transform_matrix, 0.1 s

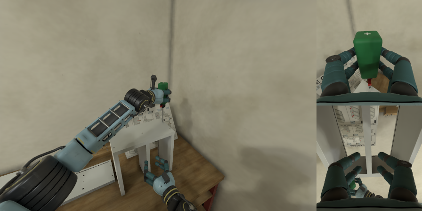R 527 -53 185, 94 35 2, -35 94 3, 38, tips 18 -27 131, 19 27 131, -19 27 131, -19 -27 131. L 716 -140 452, 78 -60 -17, -62 -79 -3, 34, tips 20 22 129, 19 -28 131, -19 -27 130, -19 24 130. Base. Head -10 24. Camera 139 -15 645, 90 -15 -40, -17 -99 0
right matrix: 0.007 -0.347 0.938 0.527 0.039 0.937 0.346 -0.053 -0.999 0.034 0.020 0.185; gripper: 0.038; thumb: 0.018 -0.027 0.131; index: 0.019 0.027 0.131; middle: -0.019 0.027 0.131; ring: -0.019 -0.027 0.131
left matrix: 0.117 -0.616 0.779 0.716 -0.125 -0.787 -0.604 -0.140 0.985 -0.027 -0.170 0.452; gripper: 0.034; thumb: 0.020 0.022 0.129; index: 0.019 -0.028 0.131; middle: -0.019 -0.027 0.130; ring: -0.019 0.024 0.130
base: 0.000 0.000 0.000
head: -0.167 0.416

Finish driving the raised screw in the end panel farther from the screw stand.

right matrix: 0.004 -0.347 0.938 0.529 0.039 0.937 0.346 -0.053 -0.999 0.036 0.018 0.184; index: 0.019 0.028 0.131; ring: -0.019 -0.028 0.131
left matrix: 0.130 -0.621 0.773 0.719 -0.134 -0.783 -0.607 -0.140 0.982 -0.025 -0.185 0.440; gripper: 0.019; thumb: 0.019 -0.017 0.105; index: 0.018 0.030 0.084; middle: -0.020 0.030 0.083; ring: -0.020 -0.030 0.086
